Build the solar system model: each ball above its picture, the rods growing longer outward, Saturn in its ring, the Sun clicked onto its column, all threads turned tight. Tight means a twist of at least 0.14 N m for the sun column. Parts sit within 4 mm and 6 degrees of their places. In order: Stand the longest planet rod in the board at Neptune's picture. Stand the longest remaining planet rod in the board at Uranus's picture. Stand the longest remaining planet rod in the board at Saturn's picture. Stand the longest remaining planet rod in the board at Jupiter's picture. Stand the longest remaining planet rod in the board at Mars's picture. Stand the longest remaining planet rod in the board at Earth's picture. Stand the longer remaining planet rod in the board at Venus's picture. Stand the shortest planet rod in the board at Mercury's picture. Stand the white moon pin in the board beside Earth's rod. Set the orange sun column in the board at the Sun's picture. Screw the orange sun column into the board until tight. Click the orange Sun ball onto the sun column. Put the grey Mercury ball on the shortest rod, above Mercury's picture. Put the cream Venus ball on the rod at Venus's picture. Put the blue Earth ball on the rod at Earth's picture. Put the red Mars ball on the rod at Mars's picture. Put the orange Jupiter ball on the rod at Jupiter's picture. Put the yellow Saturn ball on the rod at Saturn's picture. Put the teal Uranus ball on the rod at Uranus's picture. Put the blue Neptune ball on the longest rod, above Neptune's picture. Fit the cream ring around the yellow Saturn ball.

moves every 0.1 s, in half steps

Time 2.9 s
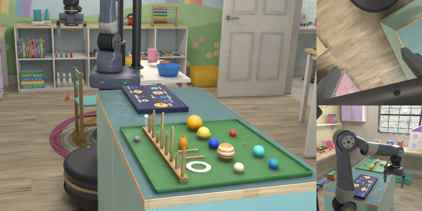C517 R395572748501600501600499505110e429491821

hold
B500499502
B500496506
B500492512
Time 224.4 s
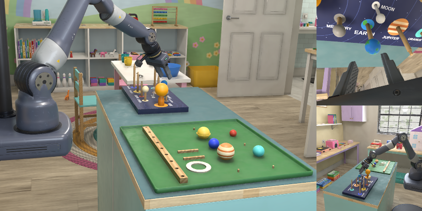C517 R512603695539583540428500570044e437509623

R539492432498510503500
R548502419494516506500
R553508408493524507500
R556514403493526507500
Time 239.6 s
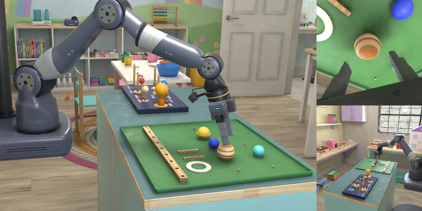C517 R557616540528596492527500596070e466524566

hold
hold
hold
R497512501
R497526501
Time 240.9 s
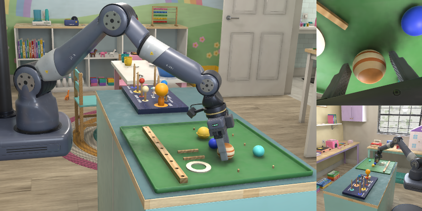C517 R556628541528596492527500596070e470529565

R500498500500500500460
R500498500500500500460
R498498499500500500460
R497498501500500500460
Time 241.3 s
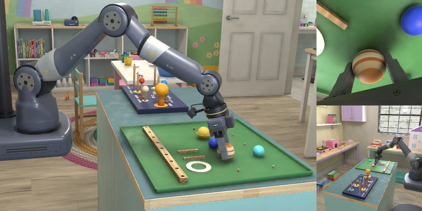C517 R556628541528596492527500596052e470529565

R497498501500500500490
R499498502500500500490
R498498499501500498490
hold
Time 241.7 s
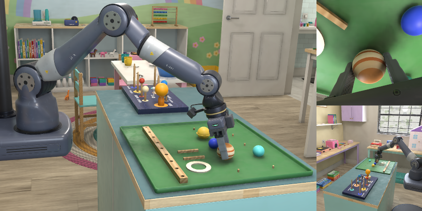C517 R556628541528596493527500596052e470529565

R498498499500500500500
hold
hold
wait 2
R497490501
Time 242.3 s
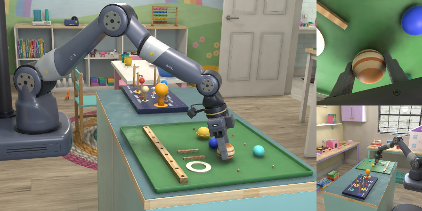C517 R556628541528596492527500596052e470529565

R497482501
R497474501
R498466503
R495456516
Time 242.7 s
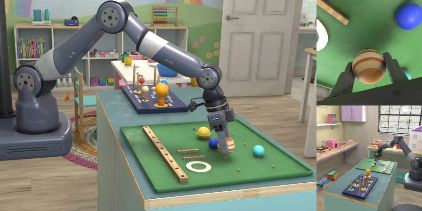C517 R556622541528596492527500596052e468527566

R488450533
R478454560
R473460582500498500500
R471470589500486500500
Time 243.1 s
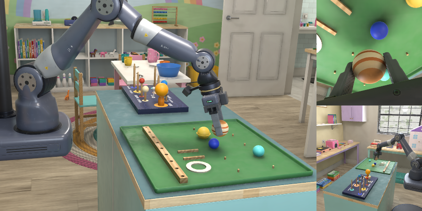C517 R552613556528596493525500597052e463519572

R473478585500474500500
R473482590502470501500
R469484599502472501500
R467484602500476500500
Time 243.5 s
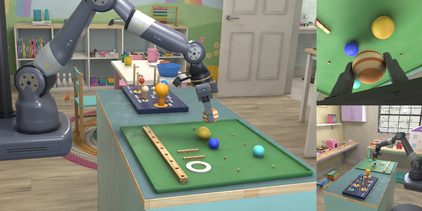C517 R546610576529596499504500600052e457512580

R466484604500478500500
R466486604502480501500
R467486602502480501500
R467486602500480500500
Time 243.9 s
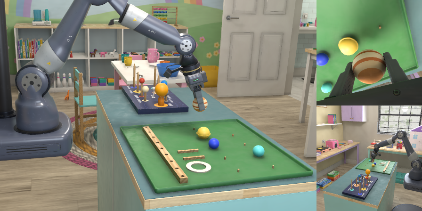C517 R540607596529596503490500600052e451508589

R467486602500480500500
R466486604502480501500
R465486601502482501500
R466484604501480498500
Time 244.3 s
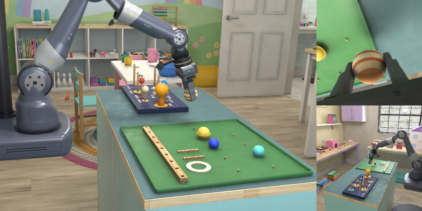C517 R533604622528596507474500597052e446506597

R466484604501480498500
R465486601502480501500
R467486602502480501500
R467486602500480500500
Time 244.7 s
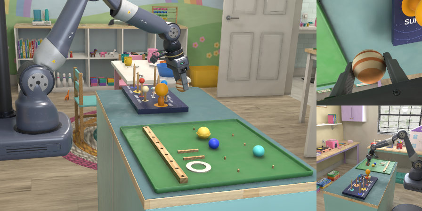C517 R526601644527596512460500592052e443505605

R465486601500480500500
R467484602502480501500
R468484601502480501500
R466486600500480500500
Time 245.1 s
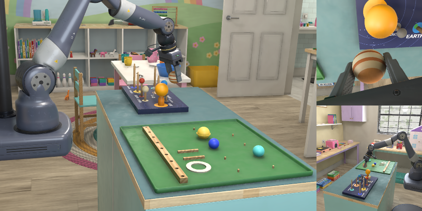C517 R519598667524596515447500585052e441507613

R465486601501480498500
R465486601503480499500
R466486600502480501500
R466484600500480500500
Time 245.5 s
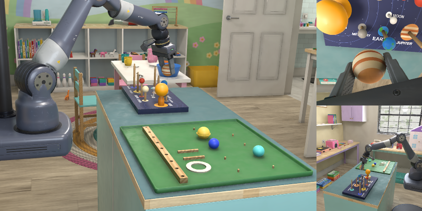C517 R512595690522596519435500576052e441511623

R465486599500478500500
R467488591500474500500
R473492578503472499500
R474496576503482499500
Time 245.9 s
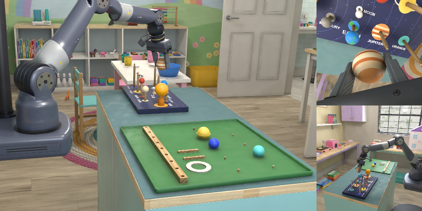C517 R506594709518596523422500562052e441518633

R476502570
R482512553
R490516527
R496510509
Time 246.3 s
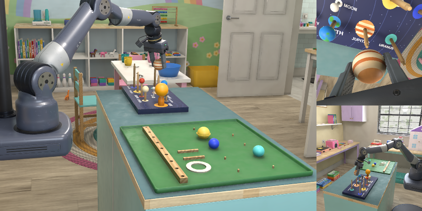C517 R503596719518596523421500562052e441524640

hold
hold
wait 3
R499496494
R497496493
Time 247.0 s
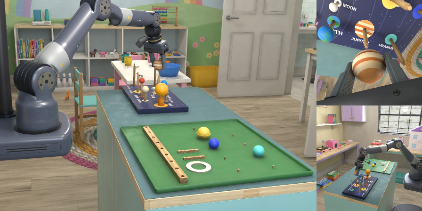C517 R503597719518596523421500562052e441524640

hold
R499498497
hold
hold
R499502497
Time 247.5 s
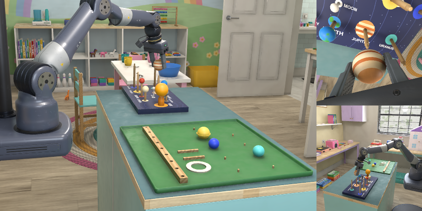C517 R503597719518596523421500562052e441524640

R499504497
R499506497
R499506497
R498508499
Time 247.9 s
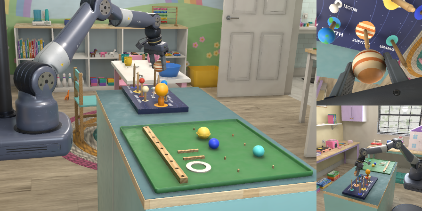C517 R503599719518596523421500562052e442524640

R498508499
R498508499
R499506497
R499506497
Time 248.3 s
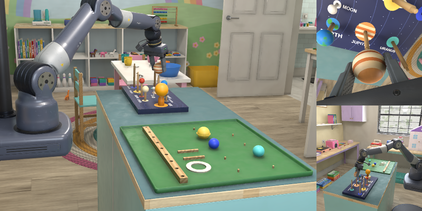C517 R503601719518596523421500562052e442525641

R499506497
R498508496
R498508496
R498508499
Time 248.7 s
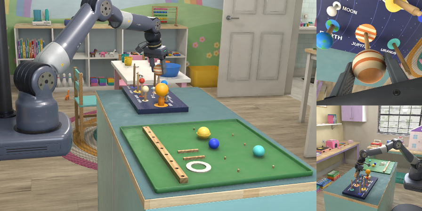C517 R503603719518596523421500562052e442525641

R498508499
R498508499
R499508497
hold
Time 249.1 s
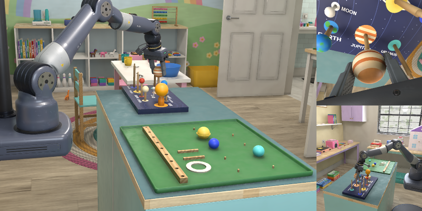C517 R503605719518596523421500562052e442526642

hold
hold
R499498497500500500516
hold
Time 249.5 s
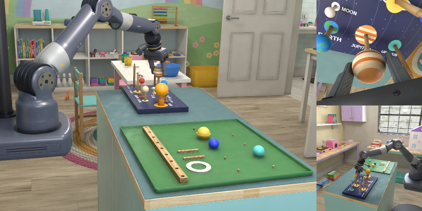C517 R503605719518596523421500562061e442526642

hold
R497498498
R497494498
R498484499
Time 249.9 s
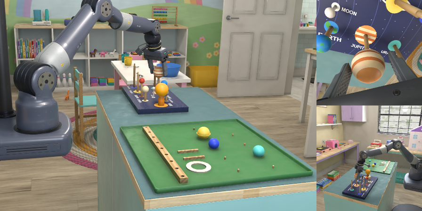C517 R503605719518596523421500562068e442526641

R499472497
R499460497
R503454488
R508452469
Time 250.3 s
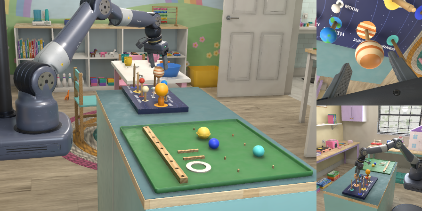C517 R504596718518596523421500562068e441524640

R514460445
R522474422500504500500
R528490406500514500500
R529500404500526500500
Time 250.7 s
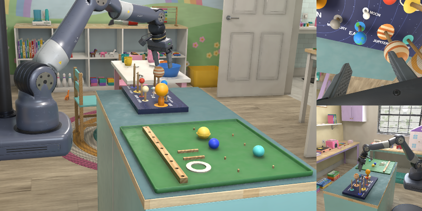C517 R509592700519596522426500567068e441515630

R529506404500530500500
R532510399500526500500
R533512395500524500500
R532514392500522500500
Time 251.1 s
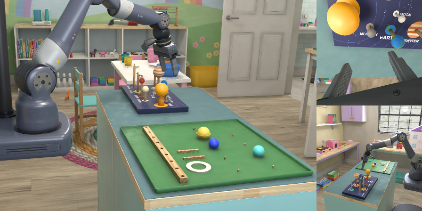C517 R515595679523596518441499581068e440509620

R533514395498520499500
R533514395498520499500
R531514394500520500500
R532514392500520500500
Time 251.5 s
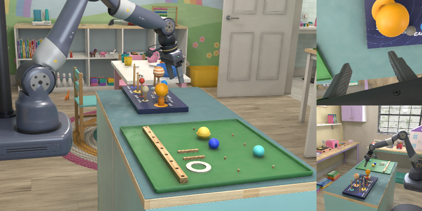C517 R522598656526596514454499589068e441506611

R534514393500520500500
R533514395500520500500
R532514392498522499500
R531514394498522499500
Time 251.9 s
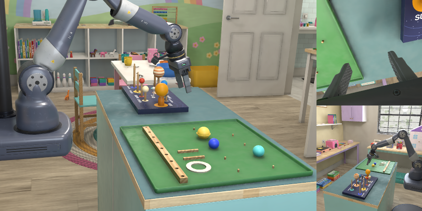C517 R529602633528596510468500595068e443505602

R530514395500520500500
R531516394499520502500
R531516394499522502500
R532516396498528499500
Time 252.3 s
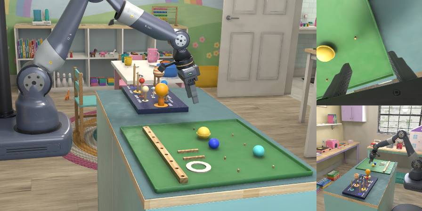C517 R535605613528596506481499598068e447506595

R529516400499528497500
R528520406500524500500
R526528412500518500500
R522536422498510499500
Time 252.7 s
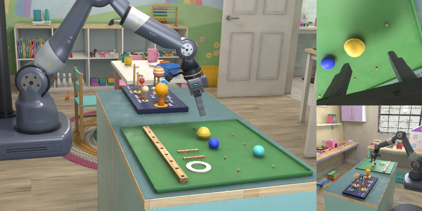C517 R542611590529596501500499600068e453509588

R518538440
R510534466
R502526487
hold
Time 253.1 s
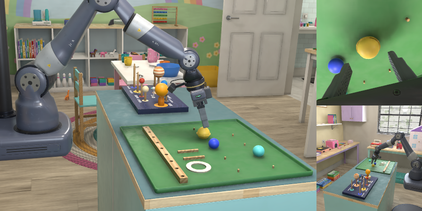C517 R544618583529596500501500600068e457513584

hold
hold
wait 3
R499500502
hold
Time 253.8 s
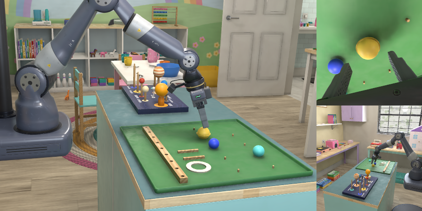C517 R544618584529596500501500600068e458513585

hold
hold
R499512502
R499526502
R500538500
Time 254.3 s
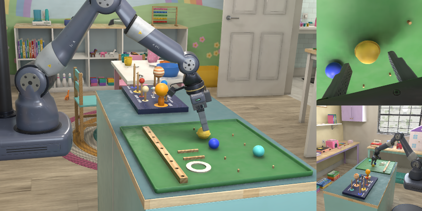C517 R544622584529596500501500600068e459514585

R498540499
R498536499
R497526501
R497516501
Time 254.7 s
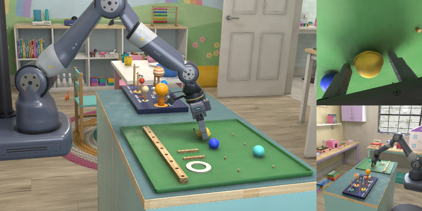C517 R544629584529596500501500600068e462517585

R498508499
hold
R498500499
R498498499500500500460
R498498499500500500460
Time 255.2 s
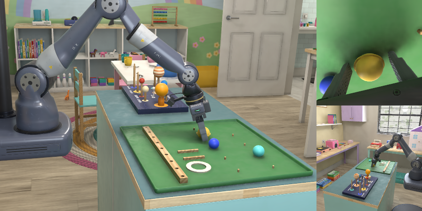C517 R544630584529596500501500600067e463518585

R500498500500500500460
R500498500500500500460
R497498501500500500460
R497498501500500500490
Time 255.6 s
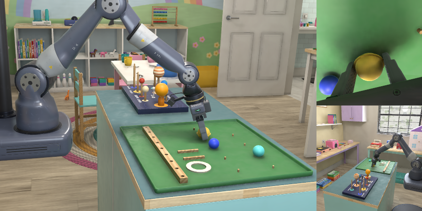C517 R544630584529596500501500600047e463518585

R498498499500500500490
R498500499500500500490
R498500499500500500490
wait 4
R498492499
R498484499
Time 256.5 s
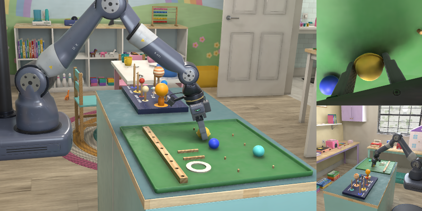C517 R544630584529596500501500600047e463518585

R498474499
R497464501
R496448507
R491434518
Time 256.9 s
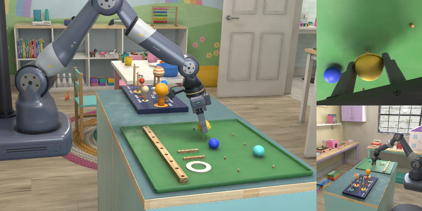C517 R543622585529596500501500600047e459514585

R479426539
R467426562
R459438578
R457450589502498501500
